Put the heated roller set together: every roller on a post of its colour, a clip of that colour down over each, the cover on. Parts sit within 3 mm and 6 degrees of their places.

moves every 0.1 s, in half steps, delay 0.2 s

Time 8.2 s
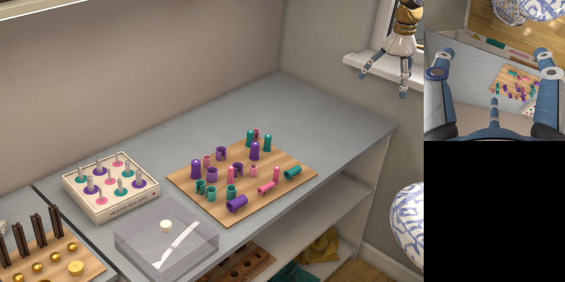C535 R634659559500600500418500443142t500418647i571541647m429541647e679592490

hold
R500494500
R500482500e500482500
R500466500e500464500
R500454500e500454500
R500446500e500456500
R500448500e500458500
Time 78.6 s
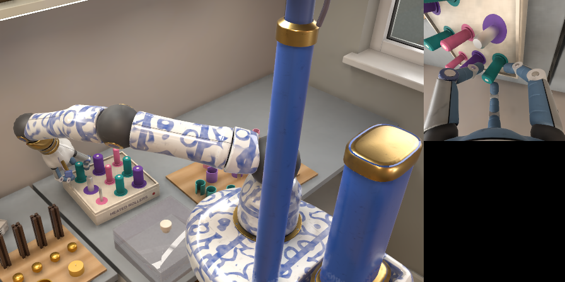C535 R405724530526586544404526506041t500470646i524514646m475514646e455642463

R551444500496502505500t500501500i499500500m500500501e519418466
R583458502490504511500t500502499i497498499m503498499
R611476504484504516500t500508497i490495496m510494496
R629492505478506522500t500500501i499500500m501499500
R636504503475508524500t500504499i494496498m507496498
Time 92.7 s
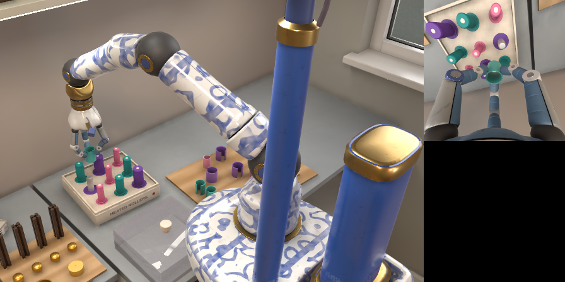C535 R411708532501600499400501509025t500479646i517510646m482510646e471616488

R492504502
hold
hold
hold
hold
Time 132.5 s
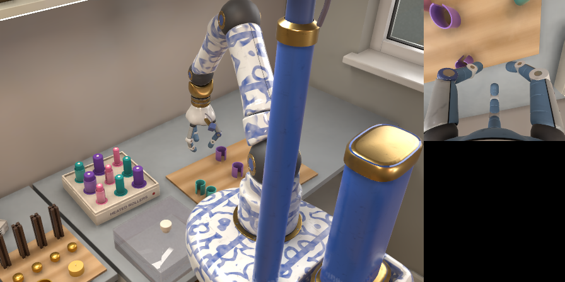C535 R500723566500600500401500511048t500468647i528516646m472516647e521600514

R533520517
R513510506
R503502501
hold
hold
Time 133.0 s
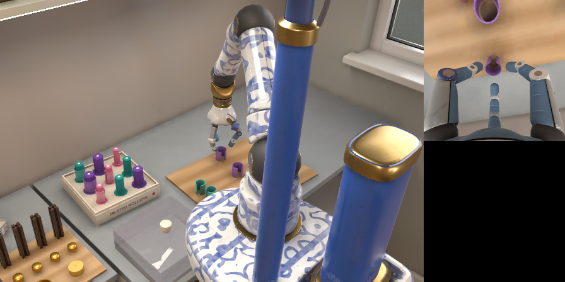C535 R514728573500600500400500508048t500468647i528516646m472516647e528605519

hold
R501518502501500502500
R502536503501502502500t500503500i498499500m502498500
R502538503t500506500i496498500m504497500
R498528501i496498500m504497500
R500516500t500506500i496498500m504497500
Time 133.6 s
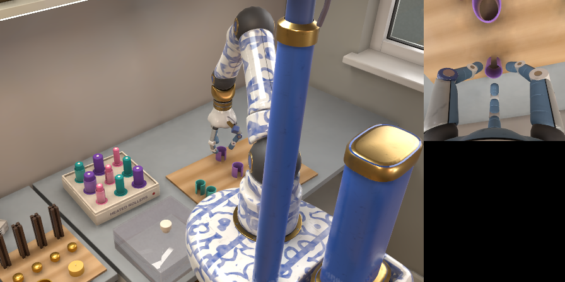C535 R514733574500600500400500509046t500469647i527515646m473516647e528609522

Rt500505500i496498500m504498500
Ri496498500m504498500
Rt500502499i498499499m503498499
R497496499t500506497i493496497m508495496
R495474499t500510496i489493495m513492494
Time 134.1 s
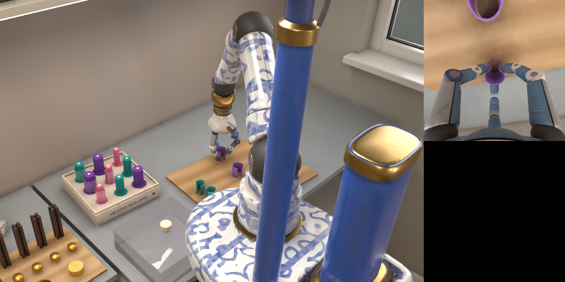C535 R514736574500600500400500509034t500476647i522513647m477513647e528610523

R485452495500498500500t500511495i487493494m514491493
R458436483500496500500
R427434475500494500500
R399444467499492498500t500511496i486493494m514491493
R384456464497490499500t500513495i484492493m516489492
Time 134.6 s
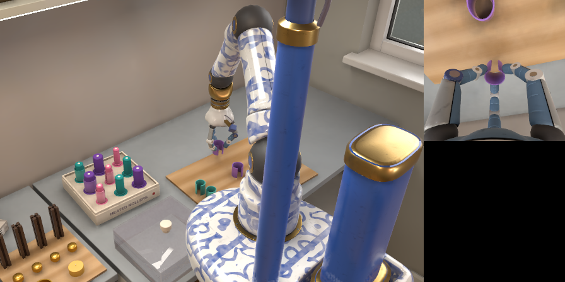C535 R508725572500600501400500507031t500477646i521512646m479513646e525602516

R374466460498488501500t500510496i488493494m513491493
R374474460500490500500t500511496i487493494m514491493
R373478459500490500500t500510496i488493495m513491494
R372480460500488500500i488494495
R372480460499488503500
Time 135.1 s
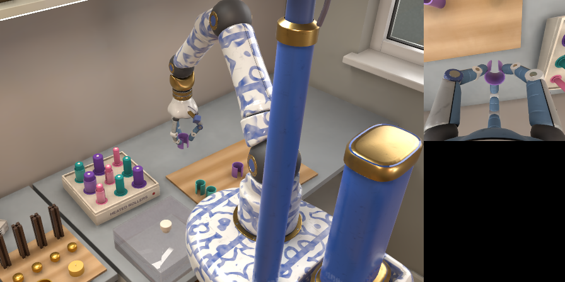C535 R480716563500600500400500498031t500477646i521512646m479512646e512599510

R373482459499490503500
R373482459500490500500
R372480460500488500500
R374482460501490502500
R385488463501492502500t500511495i487493494m514491493
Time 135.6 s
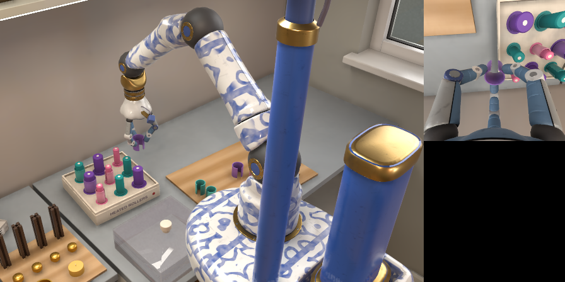C535 R442710550501600500401501487031t500477646i521512646m479512646e493605504

R409500472
R440510482t500513495i485492493m516490492
R472508491t500514494i483491492m518489491
Rt500510496i488494495m513492494
hold
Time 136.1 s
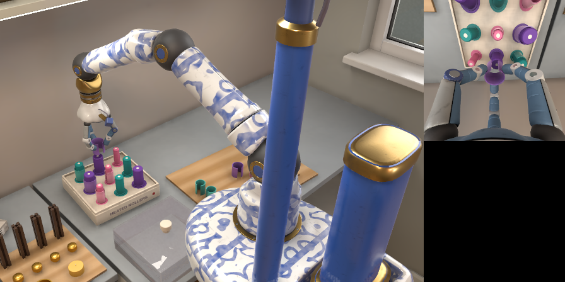C535 R418710543501600500402501483031t500477646i521512646m479512646e481615501

hold
R504526502501498502500
R505552504504498502500
R504572502
R500576500
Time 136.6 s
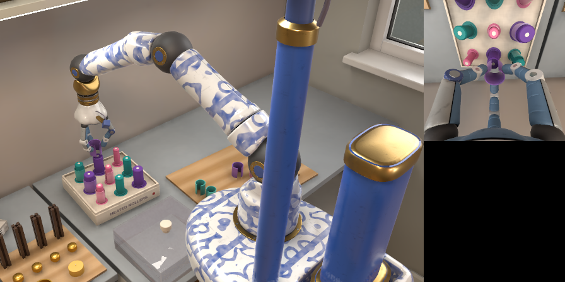C535 R418712543500600501402500482031t500477646i521512646m479512646e481616501

R500568500t500511496i487493494m515491493
R500546500t500513495i485492493m517490492
R500524500t500511495i487493494m514491493
Rt500508497i491495497m510493496
R500510500t500502499i497498499m504498499
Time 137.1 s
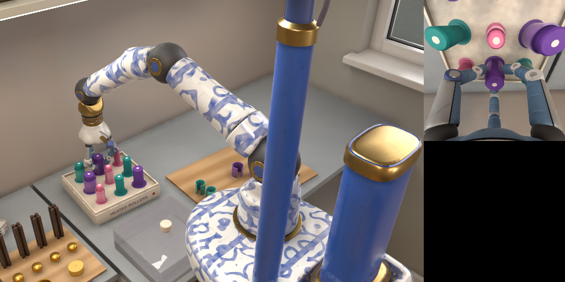C535 R419728543499600502402499482031t500477646i520512645m479512646e478623503

R500504500t500499500i500500501m500500501
R500504500t500499500i501501500m499501500
R500502500t500498500i502501500m499501500
Rt500498500i502501500m498501500
Rt500493500i505503500m495503500
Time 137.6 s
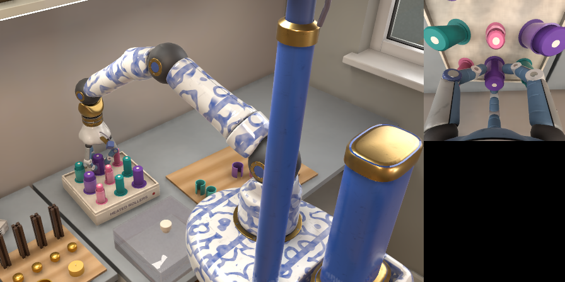C535 R419728543499600502402499482034t500476646i522512646m477513646e478623503

Rt500492501i506504501m494504500
Ri505503501m496503500
R500494500
R502474499500502500500
R506452499499502498500t500503500i498499500m502499500
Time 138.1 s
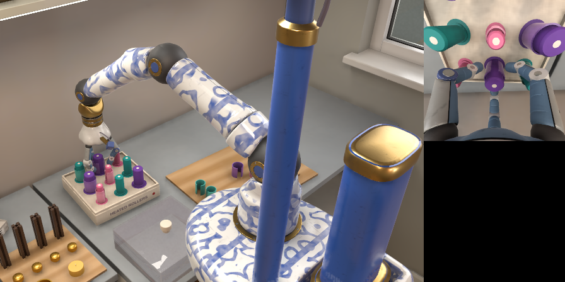C535 R419728543499600502402499482048t500468647i527516646m472516646e478623503

R525438499499502498500t500505500i496498500m504498500
R545440501t500505500
R575450505500506500500t500505500i496498500m504498500
R601464506498510501500t500502499m502499499
R621480508497512499500t500507498i491495497m508495497
